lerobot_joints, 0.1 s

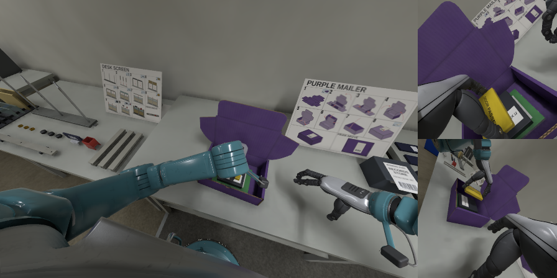R joints 97 87 -117 135 58 -27 15, 374 -250 113, 10 10 -99, 70 70 14, 96, tips 15 -16 121, 21 106 124, 4 110 123. L joints 43 9 -60 119 3 -107 57, 421 -3 110, 2 0 -100, -99 10 -2, 91, tips 15 8 124, 21 -99 126, 4 -97 125. Torso joints 288. Base. Head 16 50. Camera 150 21 559, 62 18 -77, 28 -96 0
{"right_j1.pos": 97.2, "right_j2.pos": 87.0, "right_j3.pos": -117.1, "right_j4.pos": 135.4, "right_j5.pos": 58.4, "right_j6.pos": -26.5, "right_j7.pos": 14.7, "right_grip.pos": 100, "right_thumb_x.pos": 15.4, "right_thumb_y.pos": -16.1, "right_thumb_z.pos": 121.0, "right_index_x.pos": 21.0, "right_index_y.pos": 106.5, "right_index_z.pos": 123.9, "right_middle_x.pos": 3.6, "right_middle_y.pos": 110.3, "right_middle_z.pos": 123.4, "left_j1.pos": 43.0, "left_j2.pos": 8.5, "left_j3.pos": -60.4, "left_j4.pos": 119.4, "left_j5.pos": 3.3, "left_j6.pos": -107.2, "left_j7.pos": 57.5, "left_grip.pos": 95, "left_thumb_x.pos": 15.4, "left_thumb_y.pos": 7.7, "left_thumb_z.pos": 124.2, "left_index_x.pos": 20.7, "left_index_y.pos": -98.8, "left_index_z.pos": 126.3, "left_middle_x.pos": 4.1, "left_middle_y.pos": -97.4, "left_middle_z.pos": 125.5, "t1.pos": 288.1, "forward.pos": 0.0, "left.pos": 0.0, "turn_left.pos": 0.0, "pan.pos": 16.1, "tilt.pos": 50.0}

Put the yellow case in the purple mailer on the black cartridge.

{"right_j1.pos": 97.2, "right_j2.pos": 87.0, "right_j3.pos": -117.1, "right_j4.pos": 135.4, "right_j5.pos": 58.3, "right_j6.pos": -26.5, "right_j7.pos": 14.8, "right_grip.pos": 100, "right_thumb_x.pos": 15.4, "right_thumb_y.pos": -16.2, "right_thumb_z.pos": 121.0, "right_index_x.pos": 20.7, "right_index_y.pos": 109.9, "right_index_z.pos": 121.5, "right_middle_x.pos": 3.7, "right_middle_y.pos": 110.9, "right_middle_z.pos": 123.7, "left_j1.pos": 42.2, "left_j2.pos": 9.4, "left_j3.pos": -60.6, "left_j4.pos": 118.1, "left_j5.pos": 2.9, "left_j6.pos": -104.7, "left_j7.pos": 57.6, "left_grip.pos": 79, "left_thumb_x.pos": 16.2, "left_thumb_y.pos": -26.3, "left_thumb_z.pos": 126.2, "left_index_x.pos": 20.0, "left_index_y.pos": -81.6, "left_index_z.pos": 129.1, "left_middle_x.pos": 4.4, "left_middle_y.pos": -85.2, "left_middle_z.pos": 125.0, "t1.pos": 288.1, "forward.pos": 0.0, "left.pos": -0.1, "turn_left.pos": 0.0, "pan.pos": 16.0, "tilt.pos": 50.0}
